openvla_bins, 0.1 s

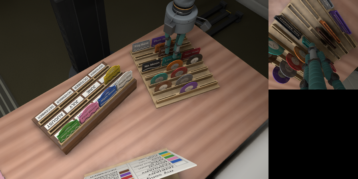R 149 -148 905, -1 53 85, -34 -80 50, 26. Base. Camera 764, 0 -54 -84

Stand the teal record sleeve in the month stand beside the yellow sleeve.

128 128 128 128 128 128 51 128 128 128
